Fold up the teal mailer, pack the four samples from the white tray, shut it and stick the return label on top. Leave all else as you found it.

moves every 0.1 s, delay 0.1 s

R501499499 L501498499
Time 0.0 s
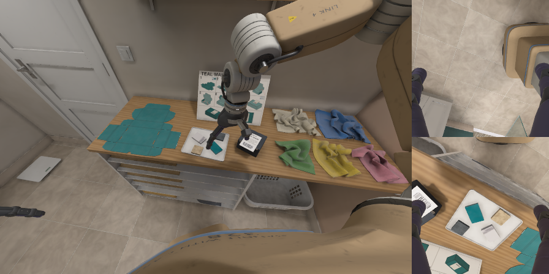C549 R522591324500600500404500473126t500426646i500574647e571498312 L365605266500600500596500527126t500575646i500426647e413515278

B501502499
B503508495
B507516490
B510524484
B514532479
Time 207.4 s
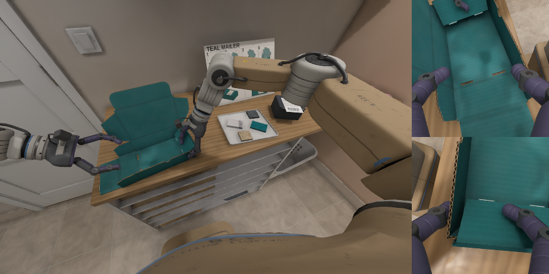C549 R483604327461590481448496586054t500463646i500534646e560532320 L435588313572563529525515404073t500545646i500455647e368545239

L553498522494496503500
L550502522494495502500
Rt500502500 L546505521495495500500
Rt500502500 L543509522495494499500e529505533
L541511521495494498500e530505530
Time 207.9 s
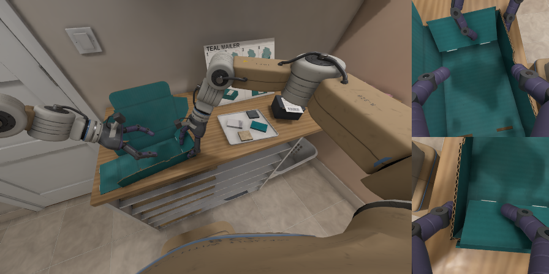C549 R483604327461590481449496586050t500466646i500532646e560532320 L459591324569567527532504406073t500545646i500455647e381547259

L535516518496495498500
L525521512498497499500
L517523507
Rt500501500 L512521504
L510519503
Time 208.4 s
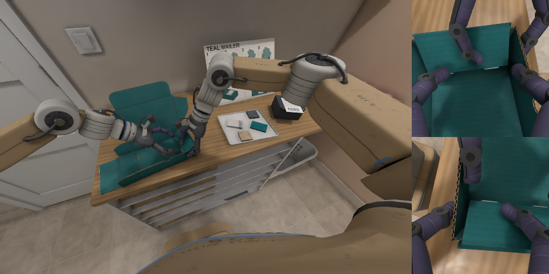C549 R483604327461590481449496586049t500466646i500532646e560532320 L472601330569567527537500407073t500545646i500455647e392552267

L509515503
L506509501t500501500
hold
Rt500493500i500508500
Rt500483499i500516500 L501500498
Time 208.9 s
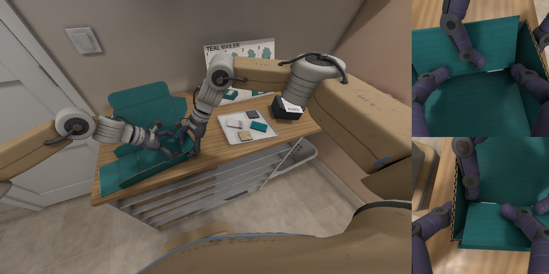C549 R483604327461590481449496586052t500464646i500533646e560532320 L474605332569567527537500407073t500545646i500455647e395555268

Rt500482499 Lt500502500
Rt500492500i500509500 Lt500501500
Ri500504500
R501499498t500495500i500509500 L499498498
R502499497t500494500 L498496498
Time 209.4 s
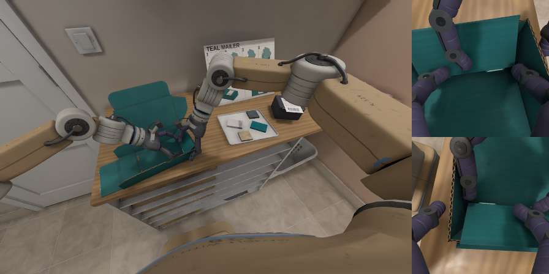C549 R483604326461590481449496586084t500449646i500549647e560532320 L474606331569567527537500407074t500546646i500455646e394555267

R502499496 L498494502500495500500
R502498495499501500500i500503500 L500493508500489500500
R503498496 L502495509500489500500
R503499496 L502498507
R503499496 L502501504
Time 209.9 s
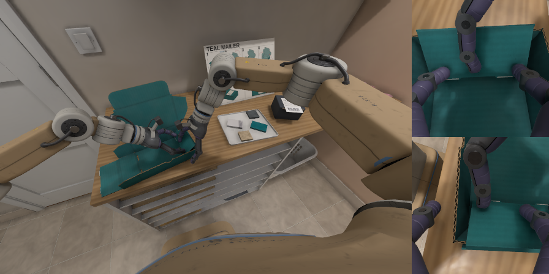C549 R484604325461590480449497586096t500444646i500556647e562533320 L474604335565567535548500412074t500546646i500455647e394556267

R502499496 L503502502
R500497500502498503500
R497495505505495507500
R498494506506495511500e517501502 L501499499
R500494504506497512500e523507501
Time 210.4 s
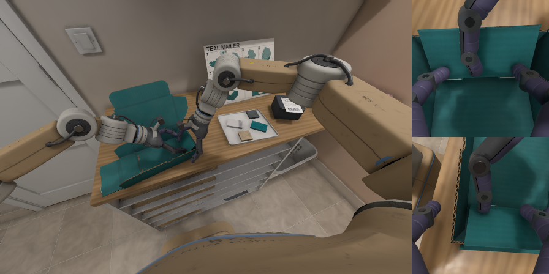C549 R483602326454587483446488583096t500444646i500556647e566533320 L475605336565567536548500412075t500546646i500455646e395556268

R502494503506498513500e527511500
R502494502505499513500
R503495503504501514500
R504496503503503514500
R506496503502505514500
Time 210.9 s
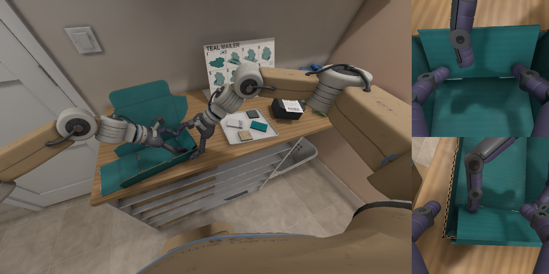C549 R483600329435575491451468581096t500444646i500556647e581540319 L475604336565567536548500412075t500546646i500455646e395556268

R506496503502505514500
R506497503500506513500
R507499503498508511500
R507499503497509510500
R507499503496508509500
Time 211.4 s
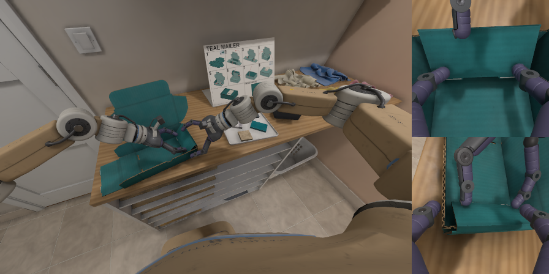C549 R486598331420560500470460587096t500444646i500556647e595549314 L475604336565567536548500412075t500546646i500455646e395556268

R506500502495508508500
R505502501493509506500
R505503501491510504500
R505503501491510504500
R503503500491507503500
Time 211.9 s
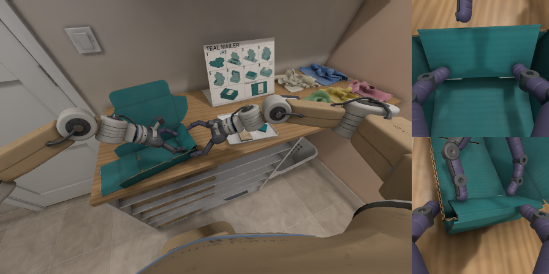C549 R489600333415552506489470595096t500444646i500556647e601554309 L475604336565567536548500412075t500546646i500455646e395556268

R501503500491503501500 Li500500501
R500503501490501500500
R500504501490501500500
R498504500490498500500
R496503500491494499500
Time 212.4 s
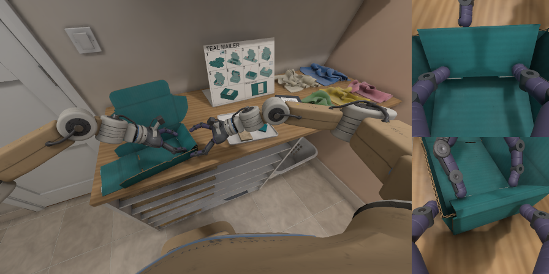C549 R489602333414552499491487599096t500444646i500556647e599556310 L475604336565567536548500412075t500546646i500455647e395556268

R496502502493492499500 L500500499i500501500
R497500503497492500500 L500502499499500501500i500501499
R497499502499493500500 L502503499499500502500
R497499502500494500500i500499500 L503503500499500503500
R497499502501495501500 L503503500498500503500
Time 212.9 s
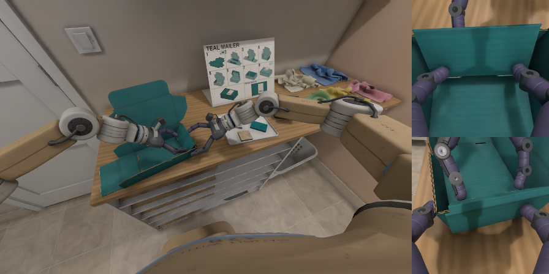C549 R488603335416552485479494598097t500443646i500557646e593554313 L475606336563569535548500412076t500546646i500454646e396555269

R497498502501495501500 L504504501498501503500
Ri500498501 L505505501498501503500t500499500
R497498499t500502500 L505505500498501503500
Ri500497501 L505505499i500503502
Li500504502
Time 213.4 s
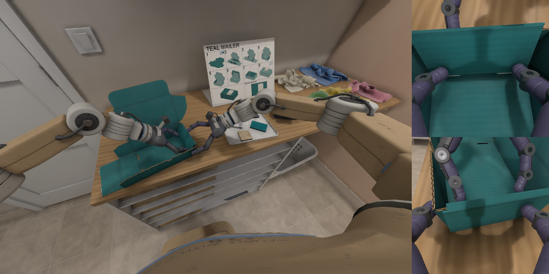C549 R488603336416551483476493597098t500443646i500557646e591554314 L476607337560573534548501413076t500546646i500453645e399554272

Ri500496501 L504504499498501500500
R497498498500498500500t500502501
Ri500495501 Li500505502
hold
hold
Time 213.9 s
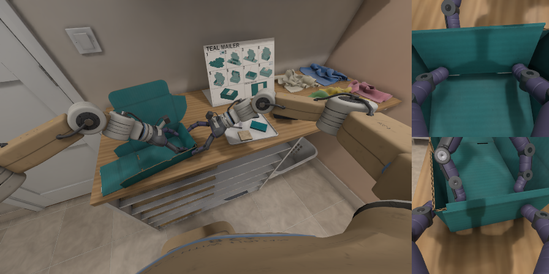C549 R488603336416551483476493597098t500443646i500557646e591553314 L476607338559573535549502413076t500546646i500454646e400553272

Ri500494501 L503503498498501499500i500505502
R498499498500499500500t500503500 L502501498498500499500
R499499497500500500500i500494502 L502501498
R500498495500501500500i500494502e502498499 L503501497498503500500t500499500i500505502
R500499492500503500500i500493501e505500498 L504501495499505500500
R501499489501505500500t500503500i500493501 L505501493499507500500i500505501
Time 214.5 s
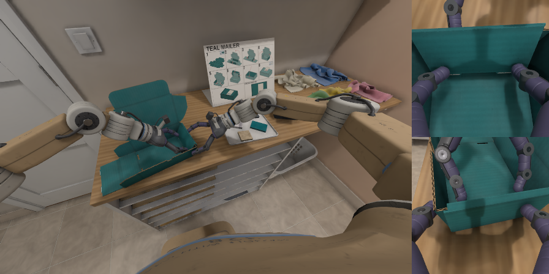C549 R489604335416552485479494598097t500444646i500557647e593554313 L476607337559573533548501412074t500545646i500455648e400553271

R501499486501507500500t500508501i500486501 L505501490499509499500t500501500
R501498484500508500500t500513500i500478500 L505501490499510499500i500505500
R500498484500508500500t500514500i500476500 L505501490499511499500
R499498485500508501500t500511500i500482500 L505500490499511500500
R498498486500507501500t500507500i500488500 L505500491499510500500i500507500
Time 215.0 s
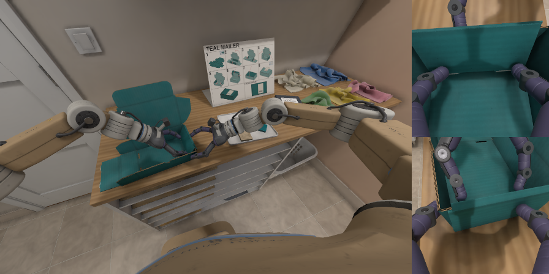C549 R490604329415552498494493600086t500449646i500551647e601557309 L477607333564573524534501406076t500546646i500453647e400552272

R498498488500505501500t500504500i500492500 L505500492499508500500
R498498491500503500500t500503500i500495500 L505500493499506499500i500508499e506494506
Rt500501500i500497500 L504500495499505499500
R497498497501500501500t500501500i500499500 L503500496
hold
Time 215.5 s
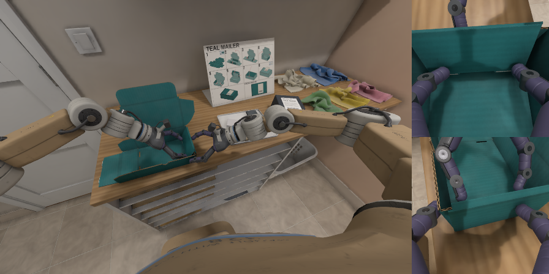C549 R490604326415552504501493600087t500448646i500551646e603558307 L478607331565573519527501404074t500546646i500455646e401550273

Rt500501500i500500501
R498497498500499500500t500500501
Ri500501501
Rt500503500i500498500 Li500506501
Rt500503499 Lt500503500i500502501
R498498500t500501499i500499500 L502497497495502498500t500507500i500497501
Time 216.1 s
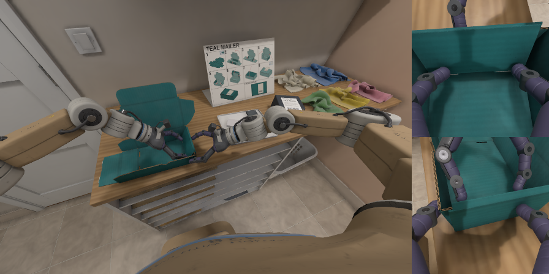C549 R490604326415552504501494600087t500448647i500552646e603558307 L478607331566573519527500404074t500546646i500455646e401550273

R498498501501497500500t500497500i500502500 L502494496489502496500t500506500i500496501
R498498502t500495500i500505500 L504491495486500495500i500496501
R497498501500497500500t500495500 L505489494485497495500i500497501
Ri500504501 L507489493486495494500
R498497499i500503501 L508489493487494494500
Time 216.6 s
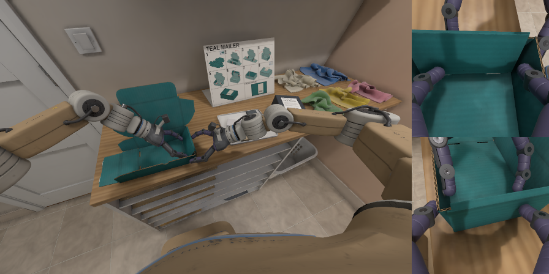C549 R490604327415552502498494600097t500443646i500556646e602558307 L479603329570571506529480407088t500552646i500447647e405547276

L507490493488494494500i500502500
L506492492488495494500
Ri500499500 L504495491491499495500t500499500i500502500
Ri500498500 L502497490495503497500t500494500i500508500
L501500490502508499500t500489500i500516500
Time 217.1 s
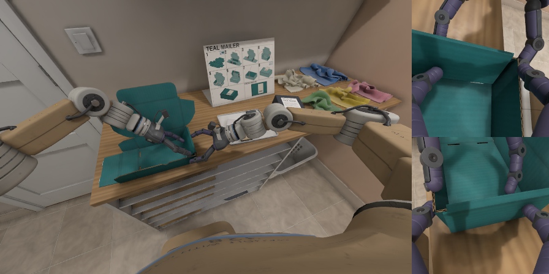C549 R490604327415552502498494600101t500442646i500559647e602558308 L482600326575566499534461414089t500551646i500446647e407548276

Rt500502501i500497501 L499502490508511502500t500488500i500519500
Rt500507501i500491502 L498504491512513504500t500506500i500496500
Rt500511501i500485502 L497504493514512504500t500511500i500489500
R499499499t500514500i500479501 L496507494513510504500t500512499i500484499
Rt500511500i500481500 L497505496511507504500t500505500i500488499
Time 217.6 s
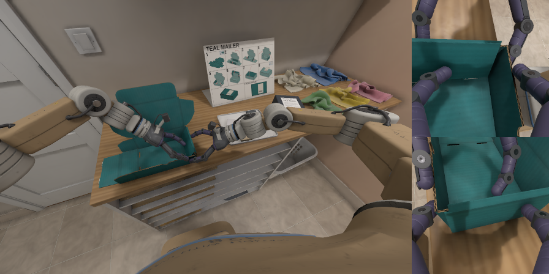C549 R490604327414552502498494600089t500449647i500554648e602558308 L480602323572570497518477404082t500551646i500452647e405547276

Rt500506500i500488500 L499503497507504503500t500501500i500491499
Rt500502500i500493500 L500501498503502501500t500499500
Ri500495499 Lt500498500
Rt500501499i500496499
L501499499
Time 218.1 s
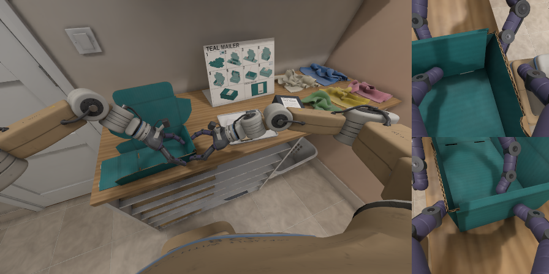C549 R490604328415552502498494600078t500454647i500548647e602558308 L480603322569572500514486402089t500553646i500447646e404547275

R500499500500497500500t500498500i500499500 Li500495500
R503499503500493500500t500491501i500506501 Li500496500
R508499507501489500500t500486500i500511500
R512499510502487499500t500488500i500511500 Li500499500
R512499515503485498500t500493499
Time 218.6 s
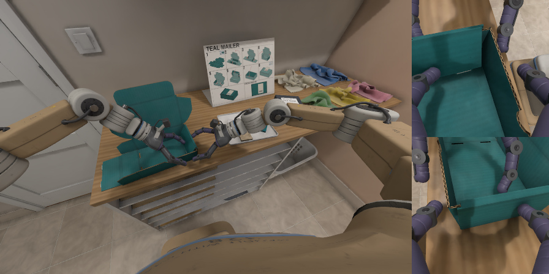C549 R493604330415552491485492599100t500442647i500558647e601555309 L480603322570572500514486402093t500553646i500443646e404547275

R509499520503483496500 Li500502501
R504499522503484495500 L500499498500498500500i500503501
R500499520503487495500 L502499498500494500500i500503501
R494499520505492495500 L503499498500492500500i500503500
R489498523506496494500 L504498498500491500500i500503500
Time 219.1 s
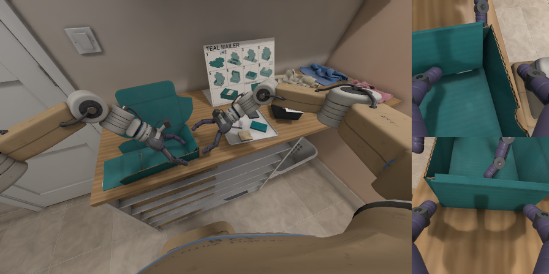C549 R495604341423558474461489591105t500439646i500561647e586547317 L481603322569572504520486403090t500552646i500446647e402549274

R485499522507497494500 L504499498500491500500
R484499517507497494500 L503499498500492500500i500502500
R489500508505498496500 L502499499500495500500
hold
R500499499
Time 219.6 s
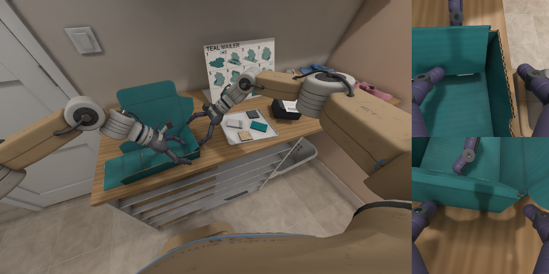C549 R490605349429566476456484588105t500439646i500561647e573541320 L483603322568572512531486406087t500553646i500449647e401552272

hold
L500498498
hold
hold
R500498497
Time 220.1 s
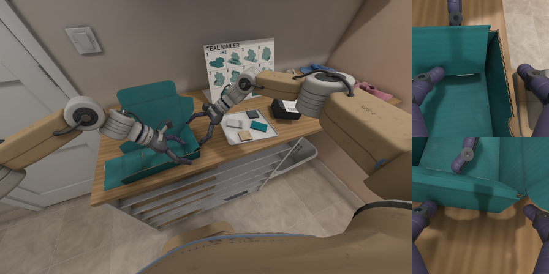C549 R490605349429566476456484588105t500439646i500561647e573542320 L483603322568572512531486406087t500553646i500449647e400552272

hold
Li500499500
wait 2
R499499499500499500500t500512500i500491500
R498499501499497500500t500514500i500489500
R498499502499497501500i500489500
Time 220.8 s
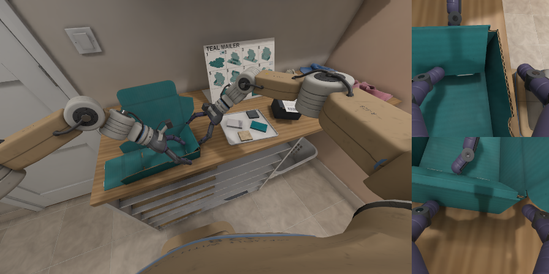C549 R489605349429566475454485588089t500449646i500554647e571541320 L482603322568572512531486406088t500553646i500448647e400552272

R498498502500497501500i500489500
R498499501500497501500t500502500i500496500
R498498502500496501500t500503500i500496500 Li500499500
R498499502500496501500t500498500i500493499
R497498501501496500500t500511499i500474496
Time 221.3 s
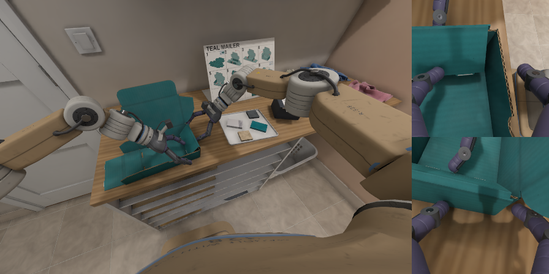C549 R488605351430564470449484585074t500454646i500544647e562540320 L483603322568572512531486406088t500553646i500448647e400552272

R496499500501495499500t500502500i500499500
R495498499501494499500t500501500
R495498498501494500500i500514501
R495498498502494500500i500507500
R498498496i500502500 L501499500500499500500
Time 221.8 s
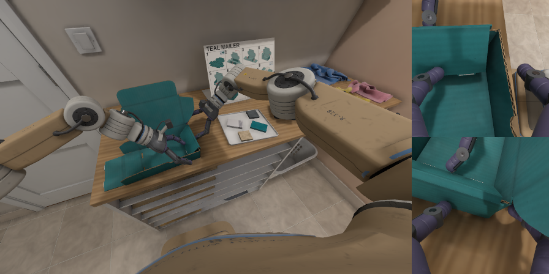C549 R486605352433565464441483579071t500457646i500544646e550541318 L483603322568572512531486406088t500553646i500448647e400552272

R500498494500500500500 L501500501500498499500
R502498493499502500500i500499500 L501500502500497499500
R503499491499503501500 L501500502500497500500
R503498489499503501500 L502499503499496500500
R503498489498504501500 L503499503499496500500
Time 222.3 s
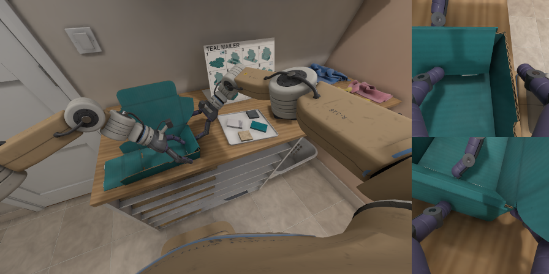C549 R486605350432565465443483580071t500456646i500543646e556540319 L483604324568572515536485408088t500553646i500448647e401553272

R502498489 L502499503499496500500
R502498489498503500500 L502500503499497500500e503497502
R501498490499503501500 L502500503499497500500
R501498491499503501500 L503500502499497500500
R501498492i500497500 Li500497500
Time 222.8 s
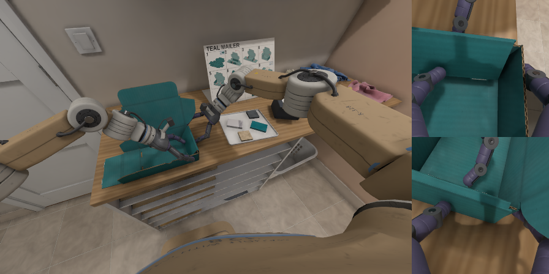C549 R487604346430563468447484584073t500457646i500546646e565541320 L483604326566573518542484411087t500554646i500450646e401553272

R500498493499501501500t500501500i500497500 L502499501500499500500i500496500
R498498494t500506500i500490500
Rt500511499i500481499 Lt500497500i500495500
Rt500516498i500473497 Lt500496500i500495500
R498498496 Li500495500
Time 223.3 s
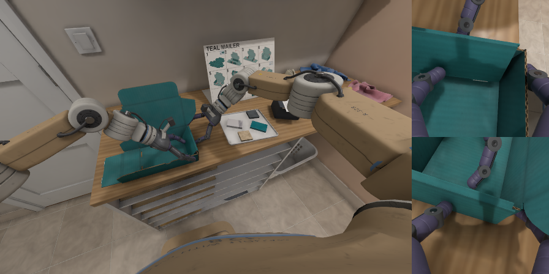C549 R488604346429563468448485584068t500461645i500546647e567542320 L484604326566573519543484411090t500556645i500449646e401553272

Rt500507500i500482499 Lt500494501
R498499496500500500500t500505500i500487499 L500498500501498500500t500494501
R499499496t500502500i500493499 L499497499502496501500t500494501
Rt500501500i500495499 L498496499502496502500
R500499497t500498501i500498500 L497496499502496502500t500494501
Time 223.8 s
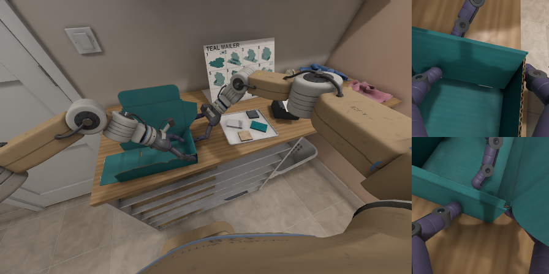C549 R488604345429563467448485584051t500469645i500536646e567542320 L483604326564573522546486413092t500554646i500445646e400553272

Rt500497501i500499500 Li500501501e500506498
R500499497t500497501i500499500 L498499500501499501500t500494501i500502501
Rt500497500i500499500
L498498501t500495500i500503500
R500499497t500493500i500502500 Li500503500
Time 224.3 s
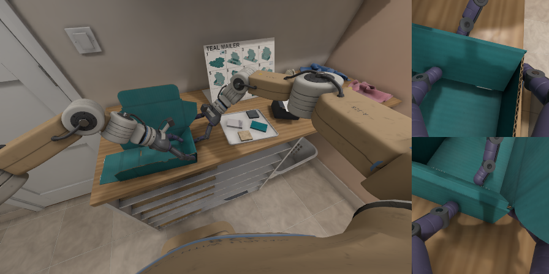C549 R488604345429563468448485584059t500464646i500540647e567542320 L483603326563574525548488413090t500552647i500446647e400554271

Rt500492500i500504500 Li500503500
Li500503500
hold
hold
R501498497498499499500i500498500 Lt500498500
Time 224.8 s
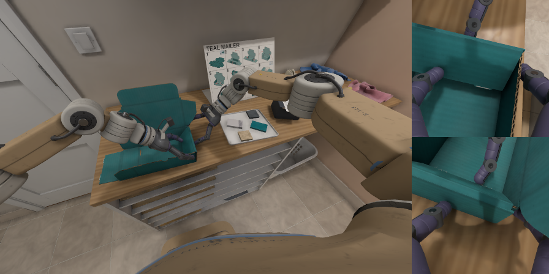C549 R488604345429563468448485584073t500457646i500546647e567542320 L482603326563574525548488413087t500551646i500448647e400554271

R501497496495498497500 Li500502500
R500496495493498497500i500497500
R500496495492499498500i500496500 Li500502500
R499496495494500499500i500495500 Lt500498500
R499497495496502499500i500494500 L500499499499501500500t500498499
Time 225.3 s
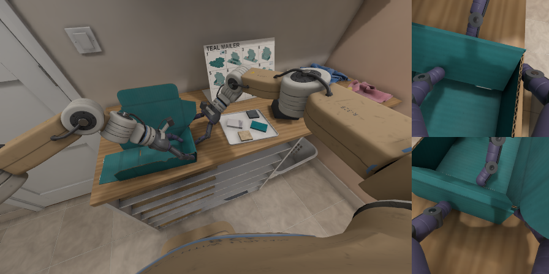C549 R488603344432561460446496584074t500457646i500547646e558540319 L482603326563574525548488413087t500552646i500449647e400554271

R499498495498504500500i500493500 L501500500498502499500
R499498495499505501500i500493500 L501500500497502498500
R500498495499504501500i500493500 L501501500496502497500t500497500i500499500
R500499495500504500500i500492500 L501501500495503497500i500499500
R499499495500503500500 L502502500495505497500t500497501
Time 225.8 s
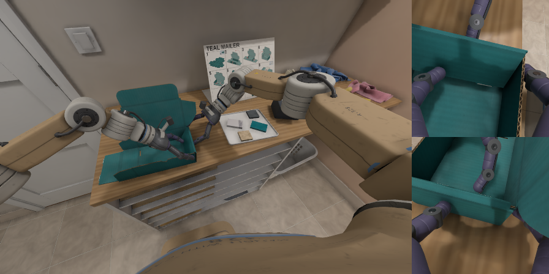C549 R487603344429560464453498588072t500456646i500545646e564542320 L482604326566573518545482412087t500553645i500449646e402554272

Ri500492500 L503502501495506497500
R499498496500501501500 L503502501496506496500t500496501i500499500
R499498497500502501500t500500501 L503501501497506497500
L503500501498505498500t500495501
R500498496500501500500 L503500501498505498500
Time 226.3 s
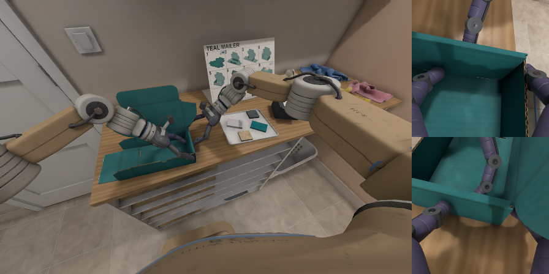C549 R487603344428560465455498589070t500456646i500543647e567544320 L484605327571571506534474410090t500554646i500448646e407551275

Lt500494501
hold
L501499499500500500500
Lt500493500
hold
R498499497500501501500t500496500i500496500
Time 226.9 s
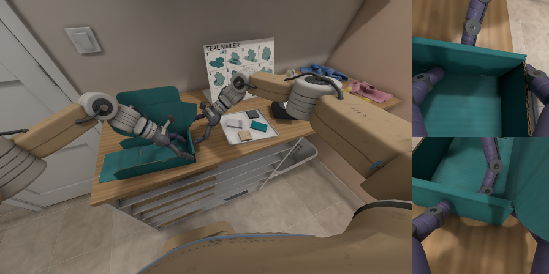C549 R487603343428560466455498590070t500457646i500543647e567544320 L484605327572570503531473409089t500553646i500447646e409550276

R499499497500504502500i500497500 L501499499501499499500i500501501
R501499497500508503500t500496500
R504498497501513505500t500497500i500498500 L502499499501498499500
R507498497502516507500 L503498500501498498500t500495501
R508496497504517508500 L502498499501498498500i500502500
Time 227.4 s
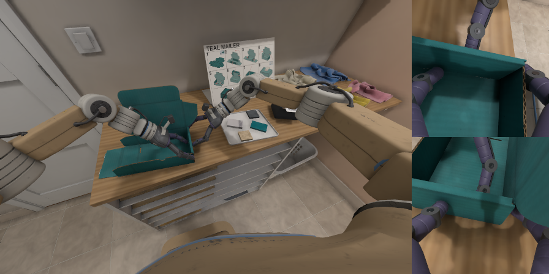C549 R489603344418555481473493596075t500453646i500544647e582552316 L485605327573568506533473409087t500551646i500447647e407552275

R506496496505514508500i500498499 L502499499501498498500
R503496497504509505500 L501499498
Rt500500499i500502500 Lt500499500
Ri500503500 Li500502500
Lt500501500
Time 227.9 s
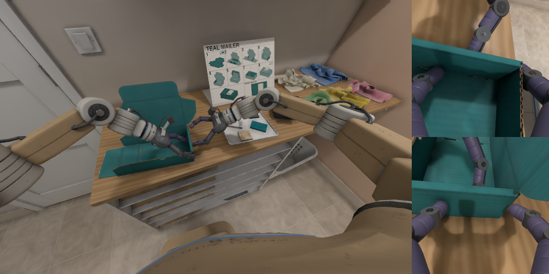C549 R490602343414551492484488598074t500453645i500543646e592559312 L485605328574567508534474410085t500549647i500448647e406553275

Ri500502500 Lt500502500
hold
Rt500501501 Lt500502500
hold
R500498498502500501500t500512501i500489500 Li500502499
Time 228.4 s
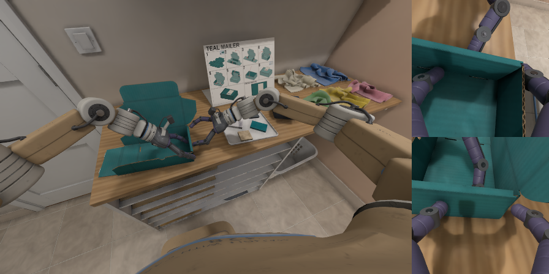C549 R490602343414551492484488598076t500453646i500545646e592559312 L485605328574567508534473410087t500552647i500448647e406553275

R500497496506501503500i500488500 Lt500501499
R500495494510501505500t500511500
R500494493514499507500t500508498i500488498
R500495493515498507500t500520495i500471492
R499496494513496505500t500501500i500501500 Li500501501
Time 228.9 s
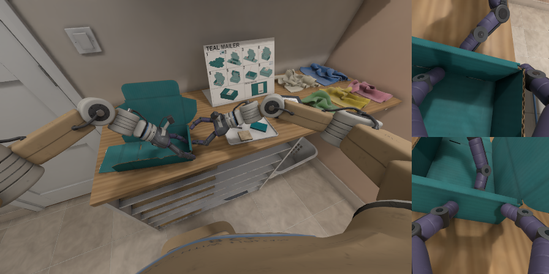C549 R490600341410544500484468594037t500471644i500524644e598562308 L485605328574567508534473410087t500553646i500449646e406553275

R499497496510495503500t500495502
R498496496509494503500t500488503i500515504 Li500500501
R498497495509494502500t500492501
R497497496508492500500t500495501 Lt500499501
R497497496507491499500 Li500499500
